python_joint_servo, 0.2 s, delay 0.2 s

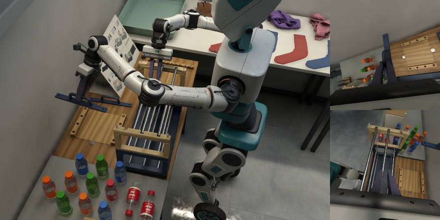R joints 85 3 -66 87 -87 83 -17, 393 166 1069, -9 51 -85, 98 18 0, 18. L joints 106 34 -94 59 -108 97 21, 642 387 1090, 23 39 -89, 4 -92 -39, 12. Torso joints 366. Base. Camera -28 1222 2174, 21 -63 -75, -93 -37 4
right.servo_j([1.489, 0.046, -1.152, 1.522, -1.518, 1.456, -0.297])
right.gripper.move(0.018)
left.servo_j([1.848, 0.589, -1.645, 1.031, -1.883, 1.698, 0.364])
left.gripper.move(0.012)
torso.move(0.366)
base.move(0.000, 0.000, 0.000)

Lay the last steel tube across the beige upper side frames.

right.servo_j([1.482, 0.269, -1.071, 1.569, -1.419, 1.552, -0.444])
left.gripper.move(0.000)
